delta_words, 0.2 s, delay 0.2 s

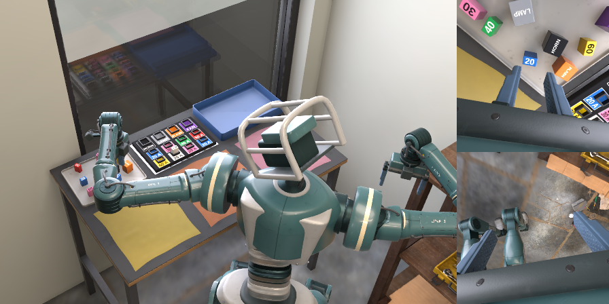R 606 1340 1223, 0 100 0, 95 0 -31, 110. L -341 1413 1355, 1 100 0, 39 0 92, 34. Base. Camera 1493, 2 70 71, 100 -3 0

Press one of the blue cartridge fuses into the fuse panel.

R right 0 L left 5 down 11 near 3 ccw 1 B500500500
